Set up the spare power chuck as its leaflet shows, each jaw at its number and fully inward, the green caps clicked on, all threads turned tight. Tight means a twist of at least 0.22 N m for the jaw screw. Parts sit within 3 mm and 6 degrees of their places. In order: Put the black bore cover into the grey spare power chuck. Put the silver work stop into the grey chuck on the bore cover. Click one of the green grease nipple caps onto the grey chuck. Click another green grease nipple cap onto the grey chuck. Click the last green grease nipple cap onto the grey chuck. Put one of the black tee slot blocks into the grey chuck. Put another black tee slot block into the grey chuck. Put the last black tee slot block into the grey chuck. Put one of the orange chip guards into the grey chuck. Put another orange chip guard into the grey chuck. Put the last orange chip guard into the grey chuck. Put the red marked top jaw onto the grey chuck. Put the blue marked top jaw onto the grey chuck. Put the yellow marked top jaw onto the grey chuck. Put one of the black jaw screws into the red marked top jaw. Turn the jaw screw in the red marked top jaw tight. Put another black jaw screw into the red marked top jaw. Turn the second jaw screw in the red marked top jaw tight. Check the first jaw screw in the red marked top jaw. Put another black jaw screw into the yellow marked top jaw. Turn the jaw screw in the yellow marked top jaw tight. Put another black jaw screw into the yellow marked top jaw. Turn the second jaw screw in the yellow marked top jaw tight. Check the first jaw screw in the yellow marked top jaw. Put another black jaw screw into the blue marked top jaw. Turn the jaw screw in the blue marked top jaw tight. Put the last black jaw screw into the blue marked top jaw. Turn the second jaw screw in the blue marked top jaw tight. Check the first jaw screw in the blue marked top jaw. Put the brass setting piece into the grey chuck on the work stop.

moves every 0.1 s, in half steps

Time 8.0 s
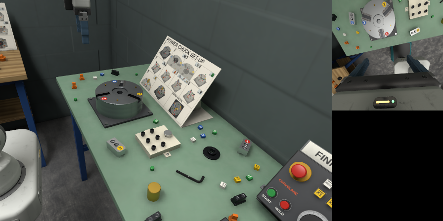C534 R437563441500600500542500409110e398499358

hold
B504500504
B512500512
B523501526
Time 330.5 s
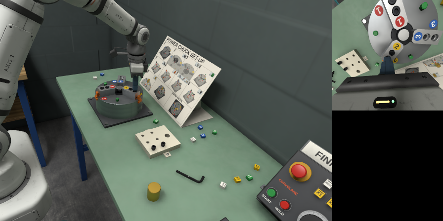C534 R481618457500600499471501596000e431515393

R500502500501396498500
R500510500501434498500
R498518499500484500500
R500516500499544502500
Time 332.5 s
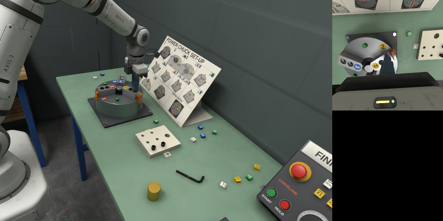C534 R481619457500600501547501411000e431515393

R500518497499614502500
R500518497499614502500
R498518499500614500500
R498518499500614500500
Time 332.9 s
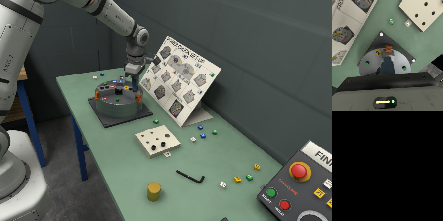C534 R482619457501600501465501406000e431515393

R498518499499612502500
R498518499499612502500
R498518499500614503500
R498518499500614503500
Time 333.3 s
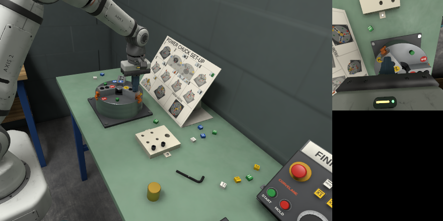C534 R482619457501600501407501462000e431515393

R498518499499614502500
R500518500499614502500
R500518500499606502500
R500518500499568502500
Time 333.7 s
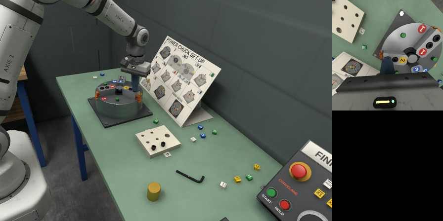C534 R481619457500600500407500537000e431515394

hold
R500516500500506500500
hold
hold
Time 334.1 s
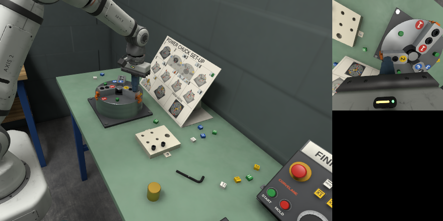C534 R481619457501600500409500542000e431515393

R500506500
R500496500499492502500
R500494500500452500500
R498496499500408500500
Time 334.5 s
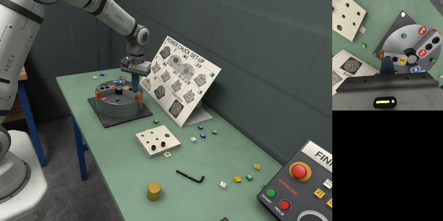C534 R481619457500600500402500518000e431515393

R498498499500386500500
R500500500500382500500
R501500498500382500500
R500500500500382500500
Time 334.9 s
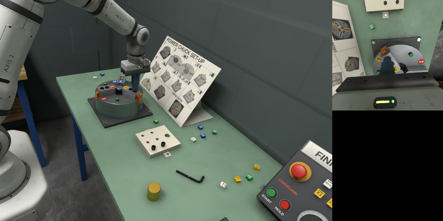C534 R481619457500600500424500435000e431515393

R500500500500382500500
R500500500500382500500
R500500500500382500500
R500500500500382500500
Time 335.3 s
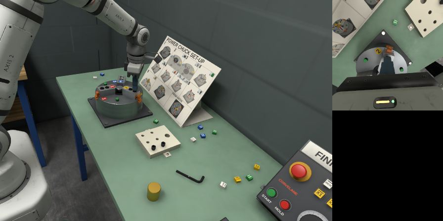C534 R481619457500600500502500400000e431515393

R500500500500382500500
R500502500498390499500
R500512500498430499500
R498520499500484500500
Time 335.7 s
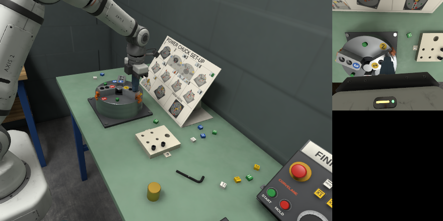C534 R482619457500600500561500421000e431515393

R500518500502546501500
R500518500500594500500
R500518500499616502500
R500518500499620502500
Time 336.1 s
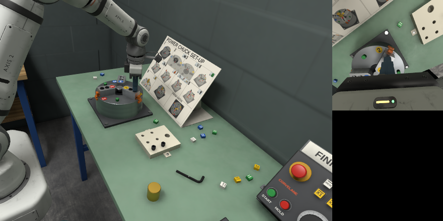C534 R481619457500600500498500400000e431515393

R500518500499622502500
R500518500500622500500
R500518500500620500500
R500518500502620501500
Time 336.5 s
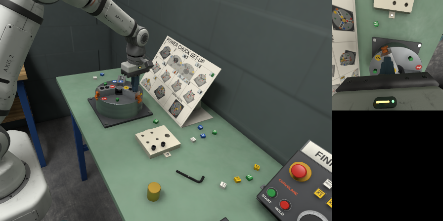C534 R481619457501600500421501438000e431515394

R500518500502622501500
R500518500499622502500
R499518502499620502500
R498518503500612500500
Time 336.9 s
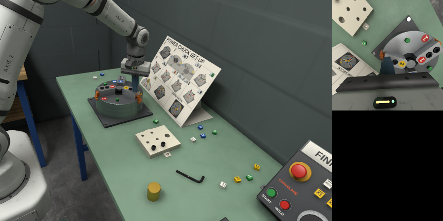C534 R481619456500600500402500521000e432515393

R498518506502572501500
R501518508502530501500
hold
hold
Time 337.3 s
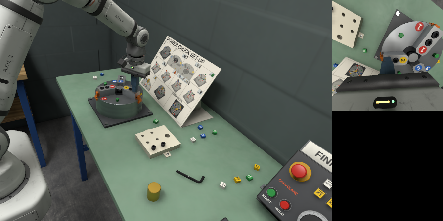C534 R481619456500600500409500542000e432515393

R501508508
R502498507501494498521
R502496504501454498500
R501496496500412500500
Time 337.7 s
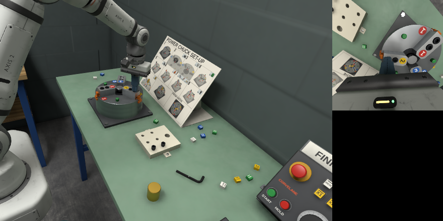C534 R481619456500600500402500519004e431515393

R501496496500392500500
R503500500500386500500
R502500501500386500500
R502500501500388500500
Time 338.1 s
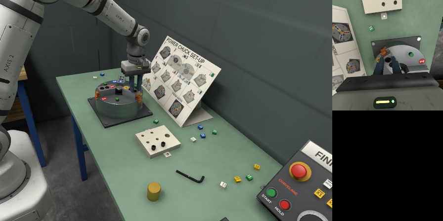C534 R482619456500600500421500439021e431515393

R503500502500388500500
R503500502500386500500
R500500503500386500500
R499500502500394500500
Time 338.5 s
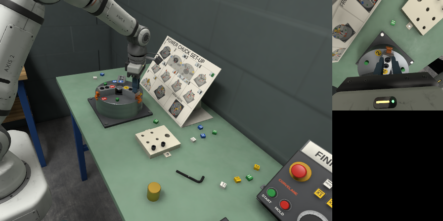C534 R482619457500600500493500400021e432515393

R499504502500434500500
R500508500
R500508500500496500500
hold
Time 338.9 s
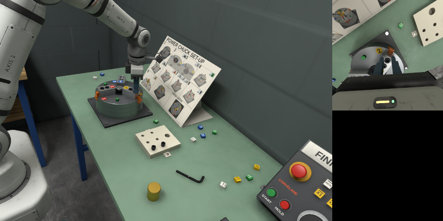C534 R482620457500600500513500401021e432515394

R500500500
hold
R500500500500502500479
hold
hold
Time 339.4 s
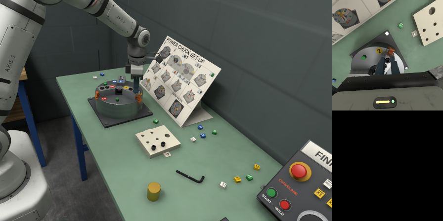C534 R482620457500600500512500401015e432515394

hold
R500500497500502500500
R500500497500514500500
R500500497500528500500
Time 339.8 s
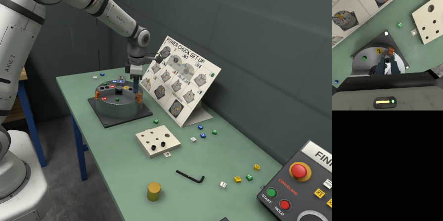C534 R482620457500600501505501400014e432515394

R500500497500534500500
R501500498500536500500
R500500497500536500500
R500500497500536500500
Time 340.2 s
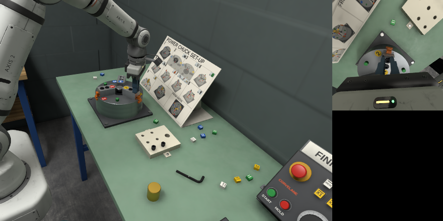C534 R482620457500600501479501402013e432515393

R500500497500538500500
R500500497500536500500
R500500500500494500500
hold
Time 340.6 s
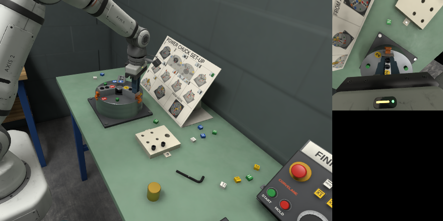C534 R482620457500600501470501405013e432515393

hold
hold
hold
R498500499500512500500
R498500499499522502500
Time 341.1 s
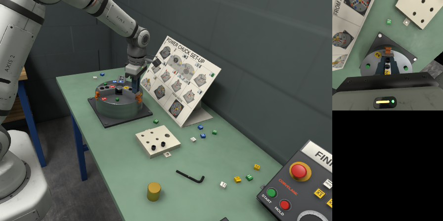C534 R482620457500600501466501406013e432515393

R500500497499518502500
hold
hold
R500500497500504500510
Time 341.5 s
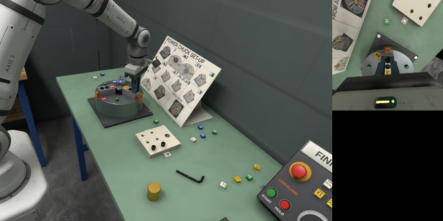C534 R482620456500600500461500408014e432515393

R500500497498504499507
hold
hold
R502498501
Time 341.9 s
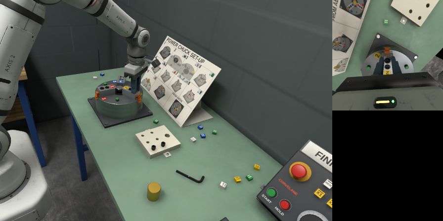C534 R482620456500600500460500408021e432515393

R500492500
R496488502
R475490513502504501500
R457496522502506501500
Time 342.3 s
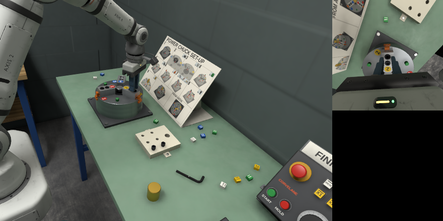C534 R479618458500600500458500409021e431515393

R466502517500506500500
R488504506
R500508500500500500500
R500508500
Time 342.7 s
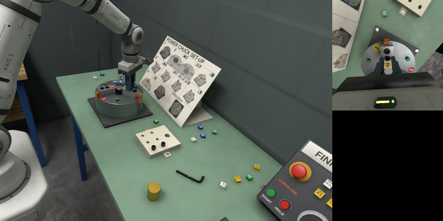C534 R476620460500600500457500410021e429515394

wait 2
R501500498
hold
R500500500500500500479
hold
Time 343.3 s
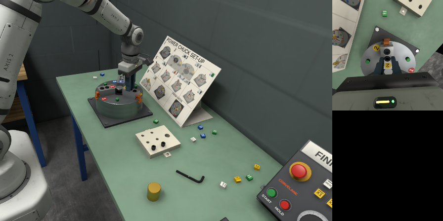C534 R476620460500600500457500410021e429515394

hold
hold
hold
hold
R498500499500502500500
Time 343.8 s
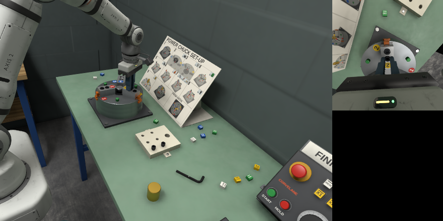C534 R476620460500600500457500410013e429515394

R500500500500510500500
R500500500500520500500
R500500500500526500500
R500500500500526500500
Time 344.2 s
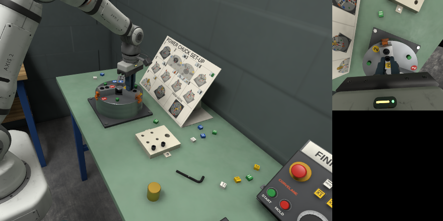C534 R476620460500600500445500416014e429515395

R500500500500518500500
hold
hold
R500500500500502500510
R500500500500502500508
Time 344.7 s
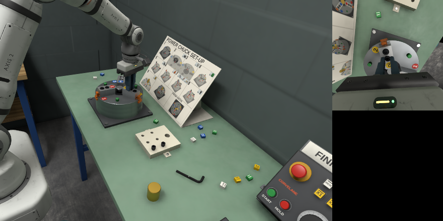C534 R476620460500600500441500419014e429515395

hold
hold
hold
hold
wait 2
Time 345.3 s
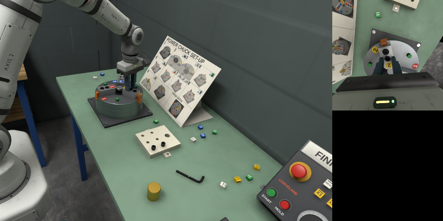C534 R476620460500600500440500420022e429515395

R502472494500490500507
R508452483500476500500
R523464452500454500500
R537494420500430500500
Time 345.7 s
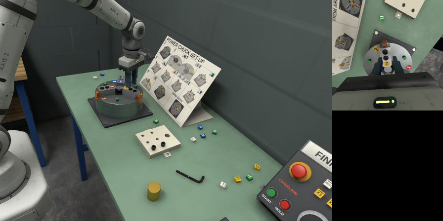C534 R478614455500600500457500410029e428512390

R547516405500412500500
R547524405500402500500
R544528408498398499500
R543526412498396499500
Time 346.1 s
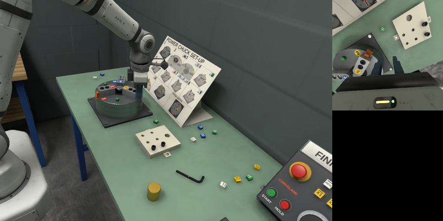C534 R488618435500600501525501403029e431510381

R543526412498396499500
R543526412498396499500
R544528408498396499500
R544530405498400499500
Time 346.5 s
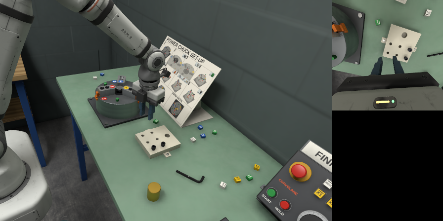C534 R497624415500600500586500449029e435509375

R544532408498412499500
R540536417498426499500
R526540447498450499500
R510542477498474499500
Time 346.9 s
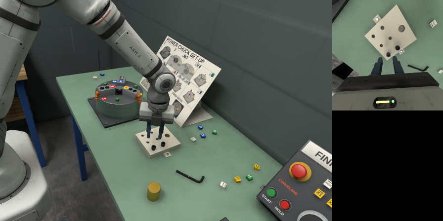C534 R505632398500600500600500501029e442511370

R502528497498490499500
hold
R500500500500500500500
hold
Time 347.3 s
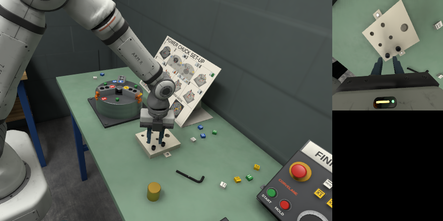C534 R506636398500600500600500505029e444513371

hold
hold
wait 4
R499514502
R499530502
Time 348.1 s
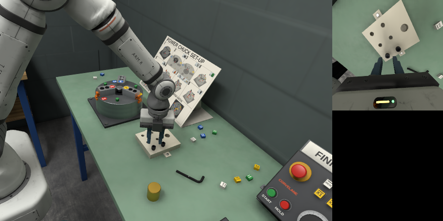C534 R506637398500600500600500505029e445513371

R500534500
R498528499
R498516499
hold
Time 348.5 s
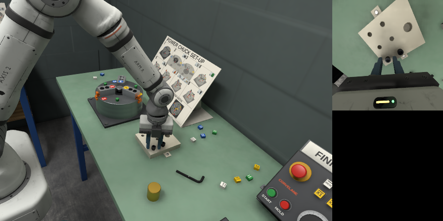C534 R505643398500600500600500505029e448515373

hold
hold
R500500500500500500471
hold
hold
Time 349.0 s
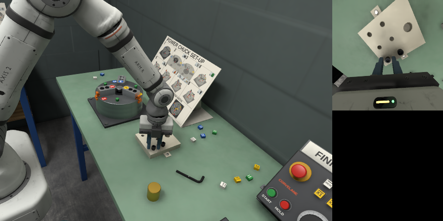C534 R505643398500600500600500505019e448515373

hold
hold
hold
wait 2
R500474500500498500500
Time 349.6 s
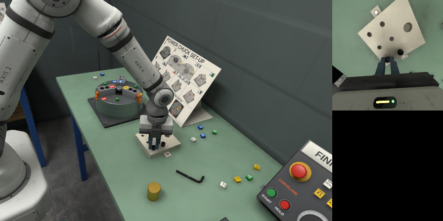C534 R505642398500600500600500505013e448515373

R499446502500494500500
R492420514500480500500
R484412530500464500500
R470424558500450500500
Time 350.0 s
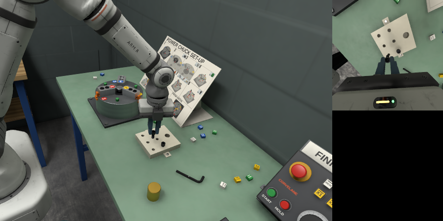C534 R503626403500600500597500525013e439510370

R458444579500442500500
R454458591499434502500
R452464594500428503500
R450468593502424501500
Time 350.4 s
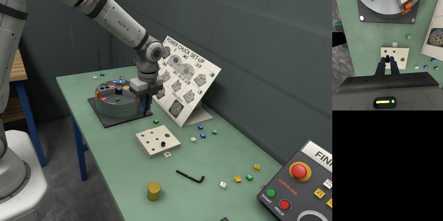C534 R493616422500600500572501569013e431508375

R450470593502420501500
R450468596500418500500
R450470596500418500500
R450470593502418501500
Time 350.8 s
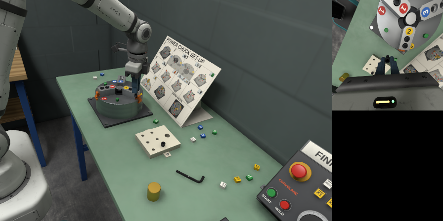C534 R482610443500600499518501598013e427508381

R452468594502418501500
R452468594502422501500
R450470596500424500500
R450470593500430500500
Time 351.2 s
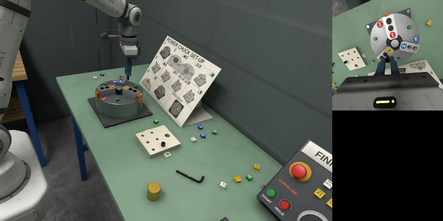C534 R472603464500600499460501592013e425511390

R451476591502436501500
R457506581502444501500
R468538564500454500500
R482552536500470500500
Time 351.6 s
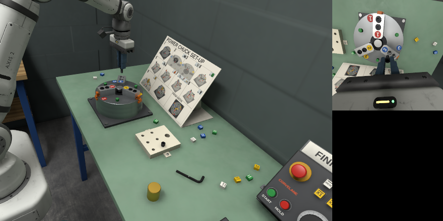C534 R464606480500600499428501570013e424517401

R493544512502484501500
R500526500503494500500
hold
R500500500500500500500
hold
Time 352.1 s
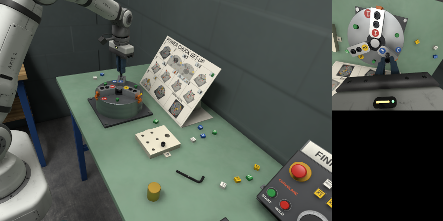C534 R463611480500600500425500566013e424518403

hold
hold
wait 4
R500514500
R501528498
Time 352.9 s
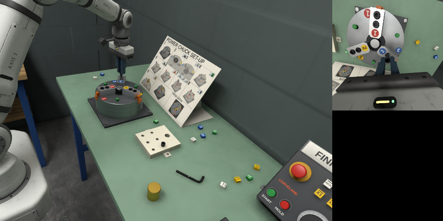C534 R463613480500600500425500566013e425519404

R501522498
hold
hold
R500500500
